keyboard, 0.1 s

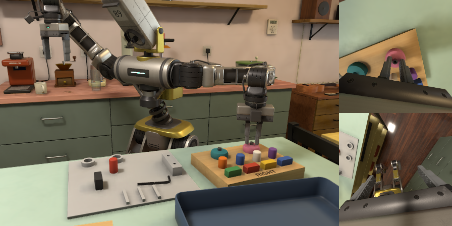R -422 85 1068, 0 100 0, -83 0 56, 110. L 277 334 868, 0 100 0, 98 0 -19, 21. Base. Camera 408, 0 27 96, 100 -1 0

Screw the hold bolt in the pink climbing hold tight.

L> q11
